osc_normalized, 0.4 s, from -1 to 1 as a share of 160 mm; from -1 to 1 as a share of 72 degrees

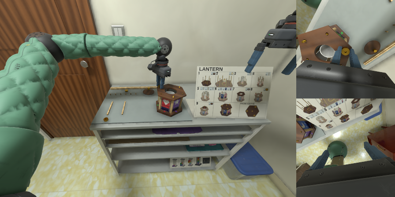R 561 -356 321, 0 0 -100, 0 -100 0, 110. L 689 29 157, 0 0 -100, 76 65 0, 25. Base. Camera 147 12 447, 80 13 -59, 16 -99 0

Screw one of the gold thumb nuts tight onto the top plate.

[0.001, -0.002, -0.001, 0.000, 0.000, 0.000, -1.00, 0.002, -0.002, -0.004, 0.003, 0.002, -0.635, 0.65, 0.000, 0.000, 0.000]
